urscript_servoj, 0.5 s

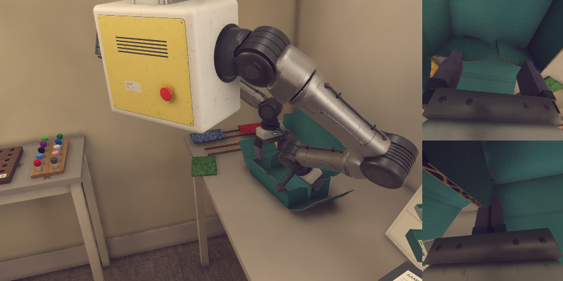R joints 23 50 -77 116 -2 -83 -73, 360 -269 865, 51 -29 -81, 50 86 0, 2. L joints 71 3 -117 77 76 -60 -38, 459 -47 884, 0 0 -100, -87 50 0, 90. Torso joints 502. Base. Camera -692 -619 1565, 72 53 -44, 57 -82 -6
servoj([0.4005, 0.8682, -1.3472, 2.0332, -0.0286, -1.4467, -1.2668]) # right
rq_move(249) # right
servoj([1.2461, 0.0487, -2.0381, 1.3410, 1.3298, -1.0458, -0.6563]) # left
rq_move(12) # left
set_torso([0.502])
set_base([0.000, 0.000, 0.0000])

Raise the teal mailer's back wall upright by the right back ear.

servoj([0.3982, 0.8685, -1.3489, 2.0339, -0.0358, -1.4468, -1.2635]) # right
rq_move(213) # right
servoj([1.2406, 0.0498, -2.0447, 1.3415, 1.3165, -1.0378, -0.6501]) # left
rq_move(11) # left
set_base([0.000, 0.000, 0.0002])
